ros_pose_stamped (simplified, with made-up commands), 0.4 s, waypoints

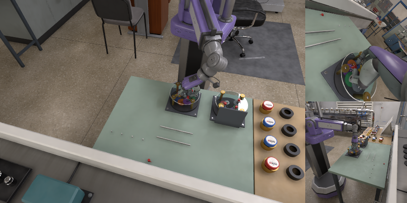R 515 213 81, 0 0 -100, 59 -81 0, 3, tips 18 31 104, 18 63 105, 7 36 84, -8 31 77, -18 32 68. Base. Camera 1149 443 852, -52 -37 -77, -54 84 -4
pose: {position: {x: 0.5146, y: 0.2133, z: 0.0815}, orientation: {x: -0.952, y: -0.308, z: -0.002, w: 0.000}}
gripper: {position: 0.0030}
thumb: {thumb_x: 0.0179, thumb_y: 0.0315, thumb_z: 0.1042}
index: {index_x: 0.0184, index_y: 0.0635, index_z: 0.1046}
middle: {middle_x: 0.0067, middle_y: 0.0355, middle_z: 0.0836}
ring: {ring_x: -0.0084, ring_y: 0.0314, ring_z: 0.0766}
little: {little_x: -0.0181, little_y: 0.0322, little_z: 0.0680}
base: {forward: 0.0000, left: 0.0000, turn_left: 0.000}

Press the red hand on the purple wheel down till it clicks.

pose: {position: {x: 0.5141, y: 0.2141, z: 0.0831}, orientation: {x: -0.952, y: -0.307, z: -0.002, w: 0.000}}
gripper: {position: 0.0000}
thumb: {thumb_x: 0.0179, thumb_y: 0.0365, thumb_z: 0.1042}
index: {index_x: 0.0194, index_y: 0.0595, index_z: 0.1036}
middle: {middle_x: 0.0067, middle_y: 0.0359, middle_z: 0.0869}
ring: {ring_x: -0.0084, ring_y: 0.0313, ring_z: 0.0773}
little: {little_x: -0.0181, little_y: 0.0326, little_z: 0.0700}
base: {forward: 0.0000, left: 0.0002, turn_left: 0.000}
